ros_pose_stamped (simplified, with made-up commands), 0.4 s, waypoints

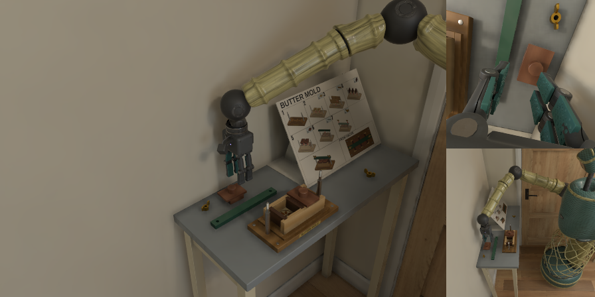R 867 -5 107, -1 0 -100, 95 -30 -1, 44. Camera 301 778 805, 53 -66 -53, -80 -59 -6
pose: {position: {x: 0.8668, y: -0.0048, z: 0.1071}, orientation: {x: -0.807, y: -0.591, z: 0.005, w: 0.005}}
gripper: {position: 0.0440}

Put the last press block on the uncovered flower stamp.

pose: {position: {x: 0.8943, y: 0.0020, z: 0.0822}, orientation: {x: -0.809, y: -0.587, z: -0.001, w: -0.001}}
